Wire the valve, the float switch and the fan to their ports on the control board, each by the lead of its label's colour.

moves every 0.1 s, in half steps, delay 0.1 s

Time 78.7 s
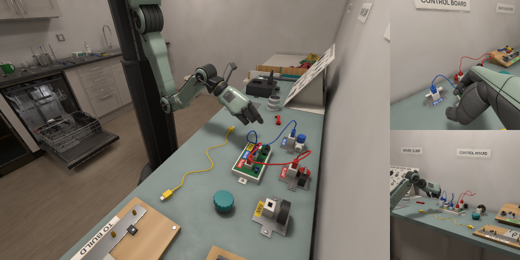C534 R551588399566574513525494403021t520528649i520584650m508553589r487549579e459602473

R441506505500462504500
R442504508501462503500
R442504508502460504500
R443504506504460505500
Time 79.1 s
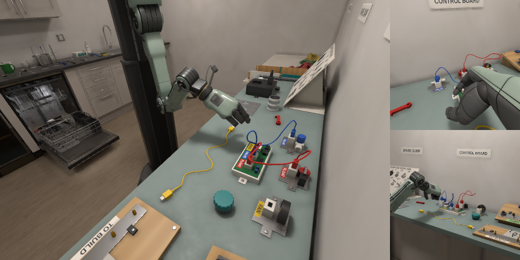C534 R539589401559575529549495413021t520528649i520584650m508553589r487549579e456602470

R446508506502462504500
R448510507501464505500
R458518508501466505500
R472526509502470504500
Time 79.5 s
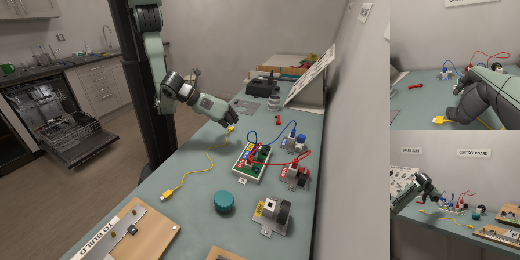C534 R526592404546576546573497431021t520528649i520584650m508553589r487549579e454601464

R486536508502476504500
R496540507502482504500
R501534505501488503500
R502524504501494503500
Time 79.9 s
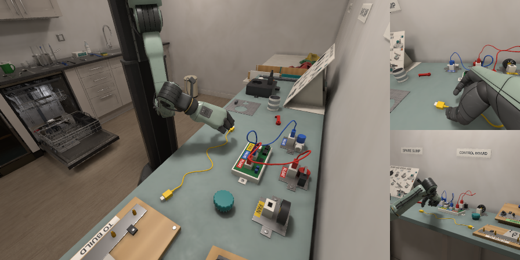C534 R525600406539576552580499441021t520528649i520584650m508553589r487549579e454601462

R502512504
R502504501500500500500
hold
hold
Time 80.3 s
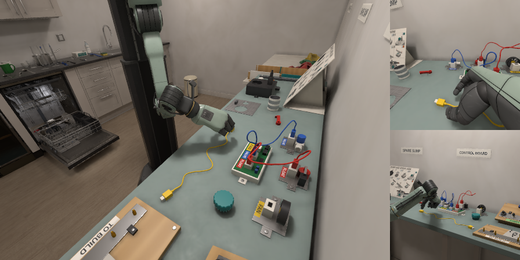C534 R525601406538577552581500441021t520528649i520584650m508553589r487549579e454601463

R506504506
R514508513500498500500
R525514521
R532518528500498500500
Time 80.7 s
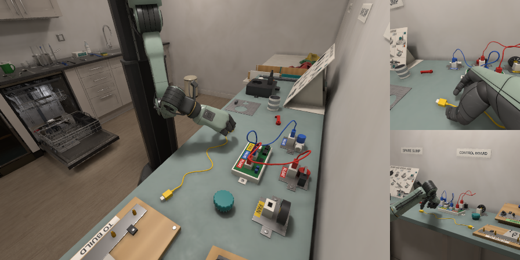C534 R529603409538576552581500442021t520528649i520584650m508553589r487549579e454601465

R531522527
R524524523500498500500
R514524515
R506522506
